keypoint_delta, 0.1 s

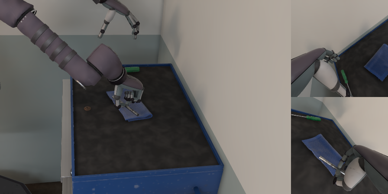R -17 709 1036, -1 100 0, 76 0 65, 0, tips 17 31 121, 18 51 123, 7 37 68, -9 36 60, -23 34 54. L -68 559 1304, 0 100 0, -98 0 -18, 114, tips 15 24 137, 21 -109 141, 4 -109 141, -13 -110 136, -28 -111 118. Camera 763, 4 54 84, 100 -7 0

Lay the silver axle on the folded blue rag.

R511499561496500501508500499t499503499i501497498m500500500r499499500l500500500 L500500500500500500500500500
